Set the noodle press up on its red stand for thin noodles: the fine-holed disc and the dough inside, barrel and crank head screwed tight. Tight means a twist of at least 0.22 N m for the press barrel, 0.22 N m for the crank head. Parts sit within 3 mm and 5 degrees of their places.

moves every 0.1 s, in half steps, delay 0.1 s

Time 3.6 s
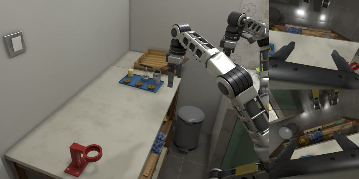C530 R613600490500600500456500410110e672574519 L546606458500600500456500410110e580575399

hold
R500496500 L500496500
R500486500e500486500 L500486500e500486500
R500472500e500470500 L500474500e499470498
R500460500e500460500 L500460500e500460500
R500452500e499456498 L500450500e500460504
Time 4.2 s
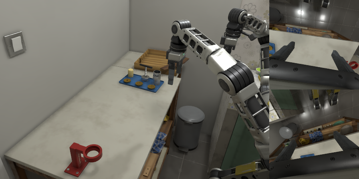C530 R613595490500600500456500410110e672571519 L546602458500600500456500410110e580572399

R500450500e498456496 L500448500e501460506
R500454500e499458498 L500456500e501460502
R500460500e500460500 L500460500e500460500
R500460500e500460500 L500460500e500460500
R500460500e500460500 L500460500e500460500
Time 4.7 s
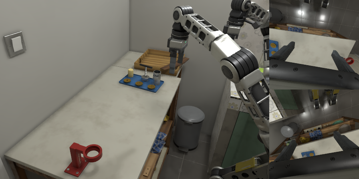C530 R613583490500600500456500410110e672559518 L546589458500600500456500410110e580561400

R500460500e500460500 L500462500e500460500
R500462500e501462502 L500462500e500460500
R500462500e501462502 L500460500e500460500
R500460500e500460500 L500460500e500460500
R500462500e501460502 L500462500e499460498
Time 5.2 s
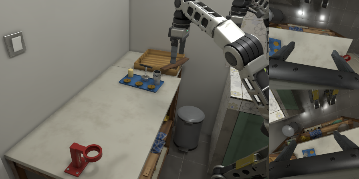C530 R613572490500600500456500410110e672548518 L546578458500600500456500410110e580550400

R500466500e501462502 L500466500e499458498
R500474500e503464505 L500474500e499458494
R500486500e502478504 L500484500e499472494
hold
hold
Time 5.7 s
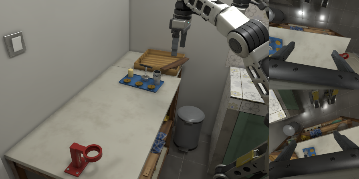C530 R613565490500600500456500410110e672539519 L546571458500600500456500410110e580539399

R500498500
hold
hold
B501500494
B505500480
L499500503 B510500462
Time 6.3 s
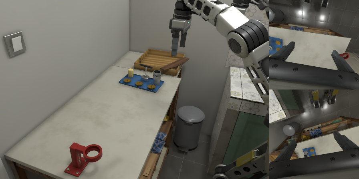C530 R613565490500600500456500410110e672539519 L546571458500600500456500410110e580540399

B513499448
L500502504 B515499440
R503500501 B515499441
B512500450
B508500466
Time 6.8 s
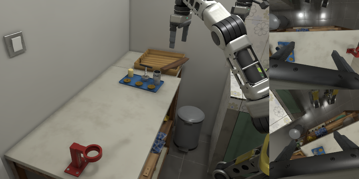C530 R622565501500600500440500420110e686539518 L550571482500600500440500420110e572540418

L500498497 B504500484
B507500490
L497498497 B517500481
R497500503 L497502503 B531499465
B544498450
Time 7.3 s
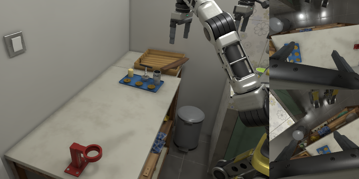C530 R626565505500600500433500426110e690539517 L552571493500600500433500426110e568540428

B553497439
L500500503 B558496432
R502500501 B560496430
B558496432
B553497438
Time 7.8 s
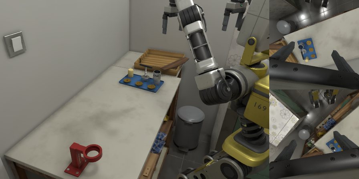C530 R626565530500600500418500443110e692539526 L551571535500600500418500443110e553540467

B544498448
B533499460
B520499475
L500498496
R499498497
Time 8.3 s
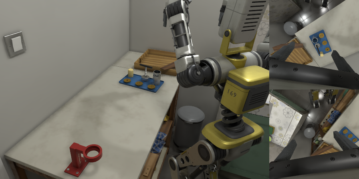C530 R630565548500600500409500459110e695539532 L558572567500600500409500459110e547540499

hold
R498500499
L499502502
hold
hold
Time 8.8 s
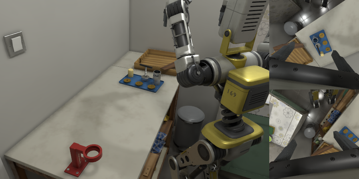C530 R630565548500600500409500459110e694539532 L558571566500600500409500459110e547540498

hold
L497504501500500500460
L486526503500504500460e475506498
L472554506500506500467e448516501
L458580509500508500500e434524499
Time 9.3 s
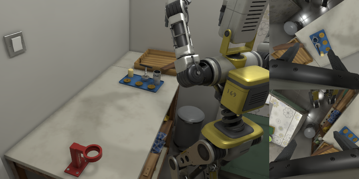C530 R630565548500600500409500459110e694539532 L557574566500600500409500460070e545540498

L450596512500512500500e434528499
L448602511500512500500e433538505
L446604511500512500500e437546507
L444604512500512500500e438554509
L444604512500512500500
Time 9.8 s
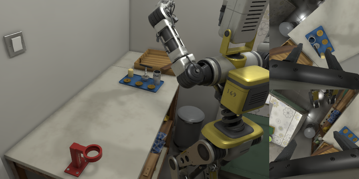C530 R630565548500600500409500459110e694539532 L544599569500600500405500469066e527549499

L445604512500512500500
L446604511500512500500e458564509
L446602511500512500500
L445602512500512500500
L445602512502512501500e473566513
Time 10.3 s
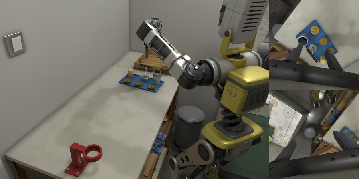C530 R630565548500600500409500459110e694539532 L530625572500600500402500479066e514566502

L448604511502512501500e475572509
L448606511500512500500e487568512
L455604510500510500500
L467590508500506500500
L481570505500504500500
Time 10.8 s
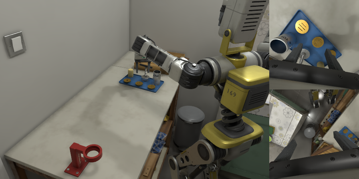C530 R630565548500600500409500459110e694539532 L515656575500600500400500491066e510584505

L490538503
hold
L500498500502500501500
hold
hold
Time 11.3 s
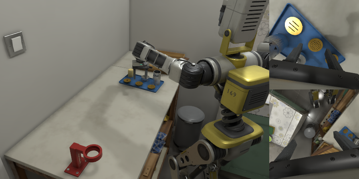C530 R630565548500600500409500459110e694539532 L512666576500600500400500493066e510590507

L496518505
L490538509e505544509
Re496504499 L493544508e503558503
L495538502e499556502
L497528501e501536498
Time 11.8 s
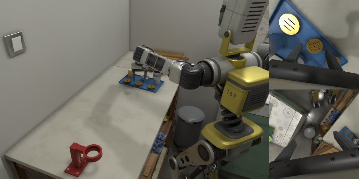C530 R630565548500600500409500459110e694540532 L511672577500600500400500493066e511598507

L498522499e501526498
Le500514500
L500502500
hold
L500500500500500500479
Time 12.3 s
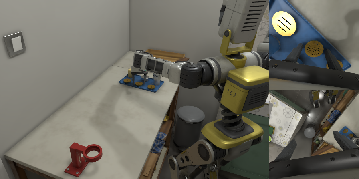C530 R630565548500600500409500459110e694539532 L510677577500600500400500493066e511604507

hold
hold
hold
L502492501
L502476501500500500491
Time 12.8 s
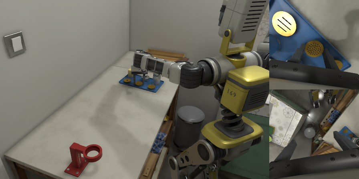C530 R630565548500600500409500459110e694539532 L510677577500600500400500493053e511604507

L500454500
L498436499
L500442500
L500470500
hold
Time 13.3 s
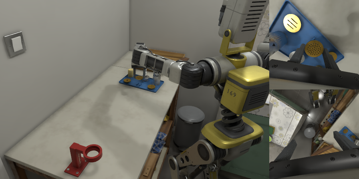C530 R630565548500600500409500459110e694539532 L510664577500600500400500493053e509598506

hold
hold
L493496469500492500500
L483490435500482500500
L473484407500474500500
L471482391500470500500
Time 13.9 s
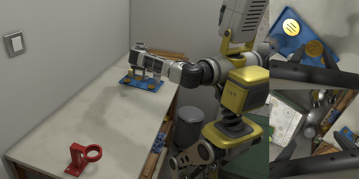C530 R630565548500600500409500459110e694539532 L508663570500600500401500486053e503596499

L471482380498468499500
L470482378498468499500
L469482380498468499500
L469482380498468499500
L469480380498468499500
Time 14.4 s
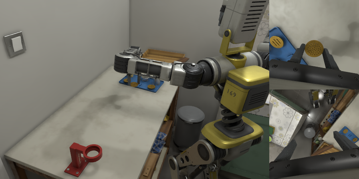C530 R630565548500600500409500459110e694539532 L501659542500600500408500461053e488592469

L467482379498466499500
L467482379500466500500
L469482380500468500500
L469480380498468499500
L469482380498468499500
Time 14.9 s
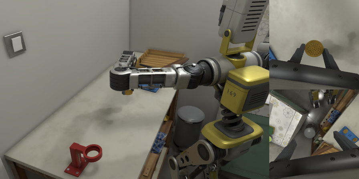C530 R630565548500600500409500459110e694539532 L492654507500600501426500433053e488595434

L469482380498468499500e553532390
L467482379498468499500e559538401
L469482380498468499500
L469482380498466499500
L469482380498466499500e570502427
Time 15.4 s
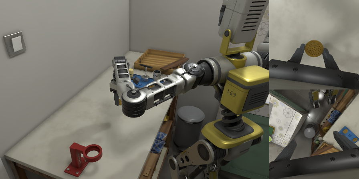C530 R630565548500600500409500459110e694539532 L483649474501600501449501414053e503603405

L467482379499468502500e572476434
L467482379499468502500e571462442
L468480381497468501500e564476454
L468482381498468499500e555482466
L468482381500468500500e551474471
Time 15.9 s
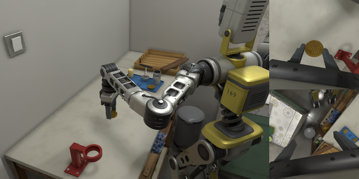C530 R630565548500600500409500459110e694539532 L475644441500600500478500402053e522600388

L468482381500468500500
L470482382499468502500
L468484381497468501500
L469488384498468499500
L474504399500472500500e505502498
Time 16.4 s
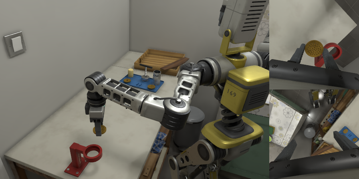C530 R630565548500600500409500459110e694539532 L466639409500600500509500400053e533595383

L480518421499480502500e503510499
L487522456497488501500
L494518487498496499500
L499510502
hold
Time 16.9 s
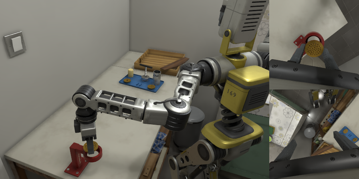C530 R630565548500600500409500459110e694539532 L462642391500600500525500403053e533595383

hold
hold
L501506503
L503514503
L505518504
L505518504
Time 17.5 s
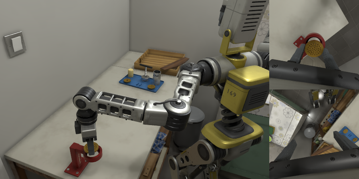C530 R630565548500600500409500459110e694539532 L462644392500600500524500403053e533596382

L501516503
L500514500
L500508500
hold
hold
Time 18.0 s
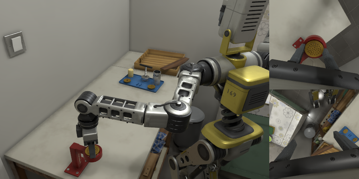C530 R630565548500600500409500459110e694539532 L463648393500600500524500403053e534597382

L500500500500500500515
hold
hold
hold
L500494500
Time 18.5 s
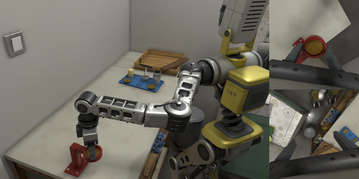C530 R630565548500600500409500459110e694539532 L463648393500600500524500403068e534597382

L500482500
L500468500
L500456500e497492501
L500462500e495494502
L500482500
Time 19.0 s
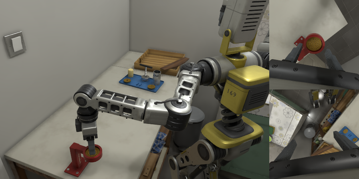C530 R630565548500600500409500459110e694539532 L463641393500600500524500403068e534595382

hold
hold
hold
hold
L503504531501494498486
L504508564502488494500
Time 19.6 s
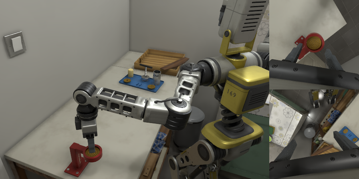C530 R630565548500600500409500459110e694539532 L463640393500600500525500403068e533595382

L504510592504486491500
L504512607504482489500e458508518
L507514617505480487500e456508523
L508514620505480487500e450506527
L508514620504478489500e449508531
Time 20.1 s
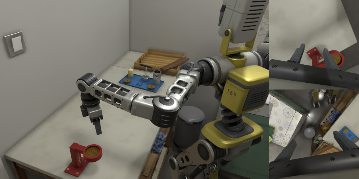C530 R630565548500600500409500459110e694539532 L464643421510599504540500408054e525595386

L510512620506478490500
L510514619509478489500
L510514619509478489500
L512514619508480490500
L512512619508480490500e450506549
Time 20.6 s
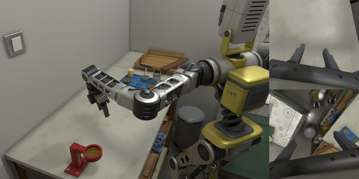C530 R630565548500600500409500459110e694539532 L467647453518597513558500418054e511596396

L514512620508478490500e451506551
L514512620508478490500e456502556
L514512620510478491500e458498556
L515514618510478491500e462498558
L517514619512478492500
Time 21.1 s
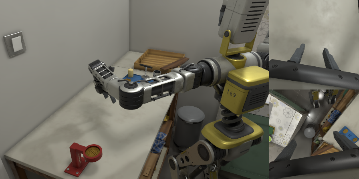C530 R630565548500600500409500459110e694539532 L471650486523594524573500431054e498597411

L517512619512478492500
L519512620512478492500
L519512620511478494500
L519514620511478494500
L519512618513478494500e481500574
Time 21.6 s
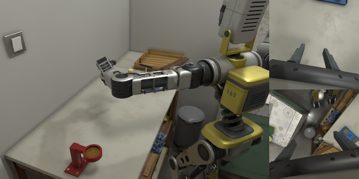C530 R630565548500600500409500459110e694539532 L476654519524589538585499448054e490597429

L521512619513478494500e485500576
L521512619512478496500e489504580
L521512619514478497500e495508578
L521512619514478497500e500506580
L522512617514478497500
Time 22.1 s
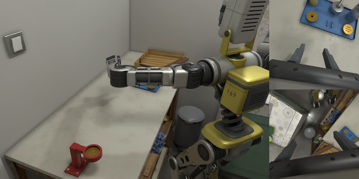C530 R630565548500600500409500459110e694539532 L482658552520583553594499466054e486599451

L524510617514478497500
L525512616513478499500
L525514616513478499500
L525512616515478500500
L524512611513478501500
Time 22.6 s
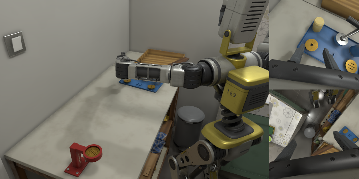C530 R630565548500600500409500459110e694539532 L490661583510575565599499486054e490602475

L522510595511482500500
L516506573510486502500
L506502539
L499500513502496501500
hold
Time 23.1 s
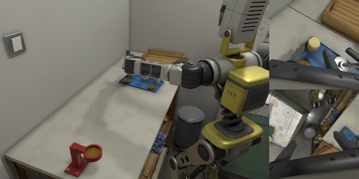C530 R630565548500600500409500459110e694539532 L495663603502570572600500498054e500605494

hold
L498516514
L500532528
L500538532
L499530530
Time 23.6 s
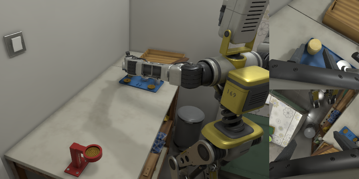C530 R630565548500600500409500459110e694539532 L494667607502570572600499498054e503608497

L500522522
L500514515
L499506508
hold
hold
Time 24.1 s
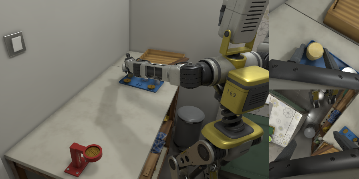C530 R630565548500600500409500459110e694539532 L494671611501570572600500498054e510614504

L500500500500500500497
hold
L500500500500500500497
hold
L500500500500500500497
hold
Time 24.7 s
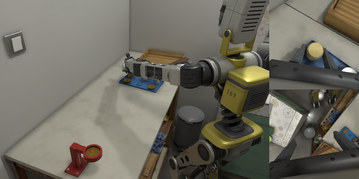C530 R630565548500600500409500459110e694539532 L494671611501570572600500498048e510614504

L500500500500500500497
hold
L500500500500500500497
hold
L500498500
L498484499500500500497
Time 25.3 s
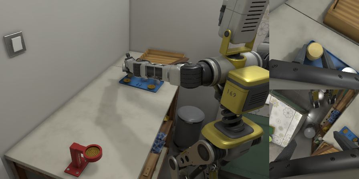C530 R630565548500600500409500459110e694539532 L494671611501570572600500498040e510614504

L498466499
L500444500
L502434501500500500497
L500454500
hold
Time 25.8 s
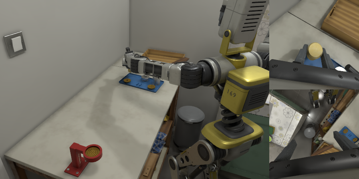C530 R630565548500600500409500459110e694539532 L494659611501570572600500499038e507607502

hold
L500498500502500501497
L500498500
hold
L499500497
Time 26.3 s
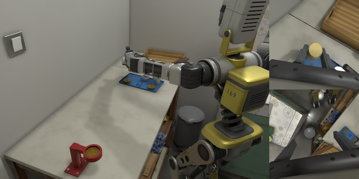C530 R630565548500600500409500459110e694539532 L494659611501569572600500499036e506606502

L487496473
L470492445500500500497
L455488419
L448486404e442472410
L445484396500498500500e448474399
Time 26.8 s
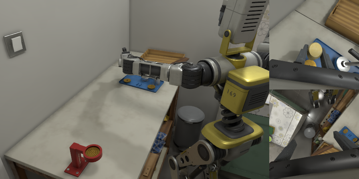C530 R630565548500600500409500459110e694539532 L487657598501569572600500499035e497604491

L448486393
L450486394
L451484392
L454484389
L457486388500498500500
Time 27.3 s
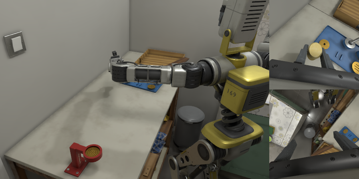C530 R630565548500600500409500459110e694539532 L473653568500569572600500500035e487599463

L461486387
L464486386
L466484387
L468486386498500499500
L473484386
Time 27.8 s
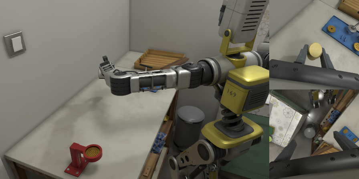C530 R630565548500600500409500459110e694539532 L463649537499569572600500501035e488598434

L475486384
L478486383500498500500e541498415
L480486384e546502417
L484486384e550504425
Re500498500 L487484383501500498500e553506433
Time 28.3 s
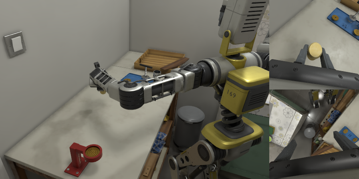C530 R630565548500600500409500459110e694539532 L457645506498570572600500502035e499597410

L490486381e554508440
L491488382e554508446
L495488384500498500500e557504450
L498486383e554508457
L500486382e554506462
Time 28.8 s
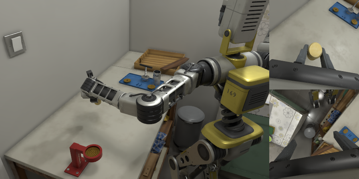C530 R630565548500600500409500459110e694539532 L455641473498569572600500503035e514598394

L502486382e549504468
L505486381e545502473
L507486382498498499500e539502479
L508486383e533502483
L510486383
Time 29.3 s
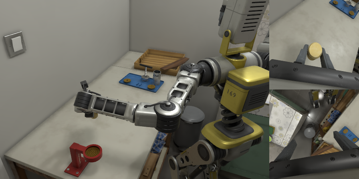C530 R630565548500600500409500459110e694539532 L456637441497569572600500504035e527600385

L513488382
L515488383
L517490384500498500500
L518494386
L515508403
